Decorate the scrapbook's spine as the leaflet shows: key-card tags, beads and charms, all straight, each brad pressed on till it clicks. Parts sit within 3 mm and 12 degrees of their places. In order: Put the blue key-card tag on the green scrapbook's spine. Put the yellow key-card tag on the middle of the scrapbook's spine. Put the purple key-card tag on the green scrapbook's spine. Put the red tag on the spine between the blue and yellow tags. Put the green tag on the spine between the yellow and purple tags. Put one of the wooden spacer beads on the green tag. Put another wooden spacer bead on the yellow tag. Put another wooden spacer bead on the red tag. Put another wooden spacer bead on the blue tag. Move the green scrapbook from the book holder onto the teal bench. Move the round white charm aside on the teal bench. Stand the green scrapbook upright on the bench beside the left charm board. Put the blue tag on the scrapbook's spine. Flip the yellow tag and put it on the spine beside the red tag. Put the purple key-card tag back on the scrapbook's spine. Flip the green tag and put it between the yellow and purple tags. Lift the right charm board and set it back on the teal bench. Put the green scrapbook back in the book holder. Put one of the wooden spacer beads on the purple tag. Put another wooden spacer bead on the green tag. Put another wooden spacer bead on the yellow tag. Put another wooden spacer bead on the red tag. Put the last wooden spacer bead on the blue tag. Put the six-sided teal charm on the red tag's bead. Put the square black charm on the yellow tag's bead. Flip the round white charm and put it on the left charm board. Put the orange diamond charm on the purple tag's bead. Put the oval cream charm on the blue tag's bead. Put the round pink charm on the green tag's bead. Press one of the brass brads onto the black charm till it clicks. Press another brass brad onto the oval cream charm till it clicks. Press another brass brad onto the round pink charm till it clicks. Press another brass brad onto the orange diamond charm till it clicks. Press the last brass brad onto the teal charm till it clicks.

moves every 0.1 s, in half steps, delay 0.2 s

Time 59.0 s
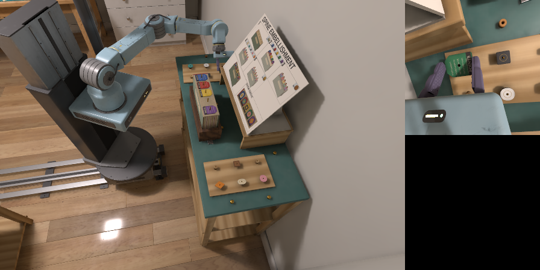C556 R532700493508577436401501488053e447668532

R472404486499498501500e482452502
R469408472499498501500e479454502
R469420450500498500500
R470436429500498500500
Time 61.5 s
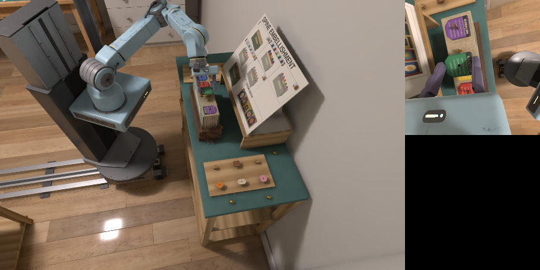C556 R508668418513576437402500481053e458643518

R507506463e526500475
R506510476e518504484
R502512489
R500514497
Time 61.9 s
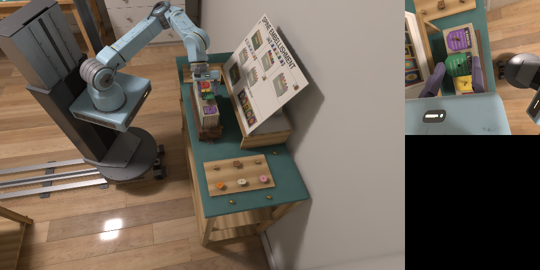C556 R509668411512577437402500481053e462642514

R499514501
R500516500
R501520499
R500520500
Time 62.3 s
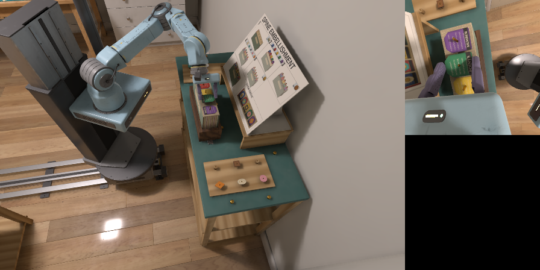C556 R509672411513576437402500481053e463644514

hold
R500504500
hold
R500500500
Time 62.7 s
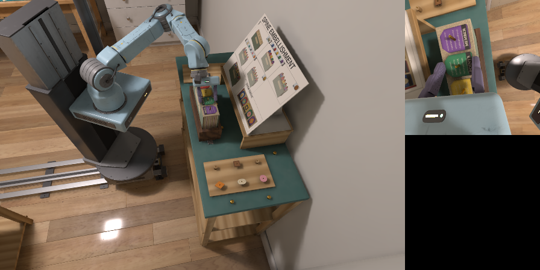C556 R509675410513576437402500481053e464646514

R500498500500500500510
R500500500500500500507
R500500500
hold
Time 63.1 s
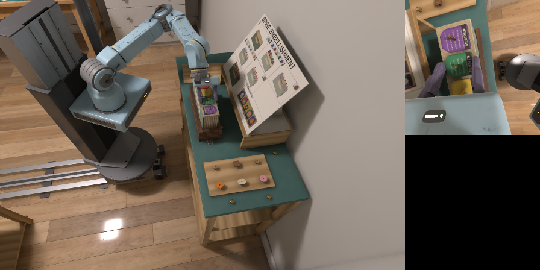C556 R509675410513576437402500481056e464646514

R500496500
R496484502
R493470507500498500500
R490464534500488500500
